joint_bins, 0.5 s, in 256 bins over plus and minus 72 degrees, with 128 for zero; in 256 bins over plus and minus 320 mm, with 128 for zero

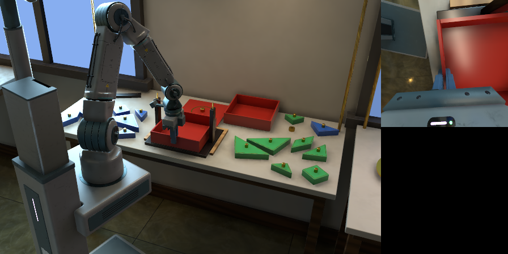R joints -29 23 -38 136 28 27 41, 402 -32 54, 1 -3 -100, 95 31 1, 6. Torso joints 419. Base. Camera -656 -989 939, 67 55 -50, 64 -77 0

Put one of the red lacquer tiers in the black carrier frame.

128 129 128 127 128 129 128 65 128 128 128 128
